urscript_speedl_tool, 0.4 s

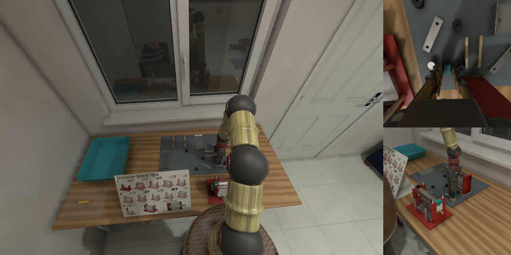R 201 1043 610, -1 100 0, -2 0 100, 26. Base. Camera 1089, 0 74 67, 100 0 0

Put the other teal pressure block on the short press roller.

speedl(in_tool([0.002, -0.001, 0.005, 0.00, 0.00, 0.00]), a=5)
rq_move(205)
set_base([0.000, 0.000, 0.000])
